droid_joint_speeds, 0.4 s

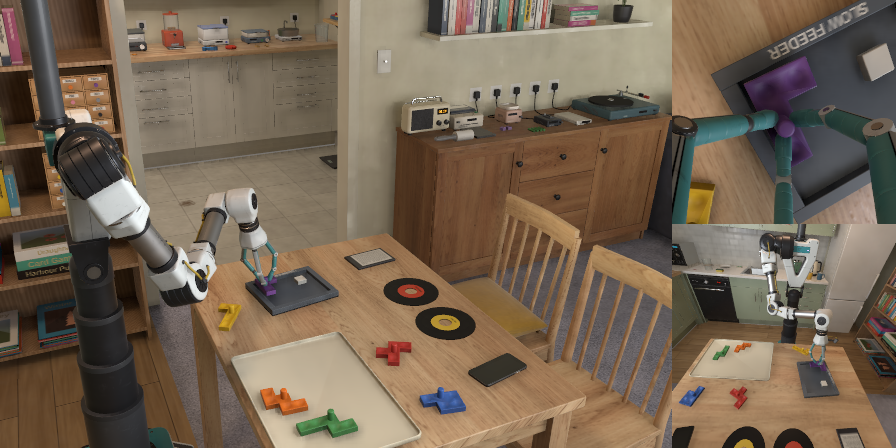R joints 24 -5 -56 89 9 -94 108, 502 149 802, 23 10 -97, 63 -77 7, 11, tips 0 -12 199, 10 6 199, -11 6 199. Torso joints 457. Base. Camera -83 -1588 1802, 39 82 -41, 90 -43 0

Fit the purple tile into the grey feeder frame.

[-0.02, -0.01, -0.02, -0.04, -0.02, 0.05, 0.01, 1.00, 0.000, 0.000, 0.000, 0.000, 0.000, 0.000, 0.000, 0.000, 0.000, 0.000, 0.000, 0.000, 0.000]
